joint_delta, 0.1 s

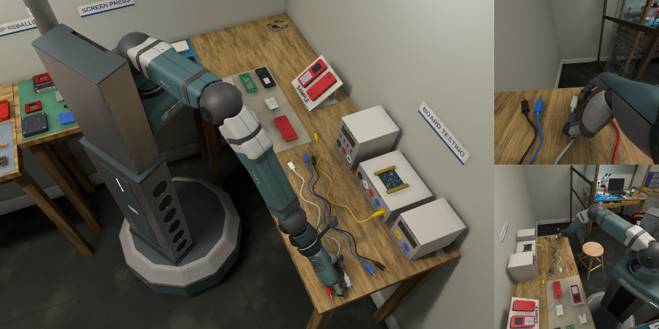R joints 98 75 69 -13 62, -4 -749 805, 47 -48 -74, -79 -60 -11, 20, tips 17 23 106, 17 71 107, 6 44 75. Torso joints 692. Base. Camera -453 -775 1908, 44 35 -83, 60 -80 -2

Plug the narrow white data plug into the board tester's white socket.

R493511479508493501t500501500i500500500m500500500 B500500500
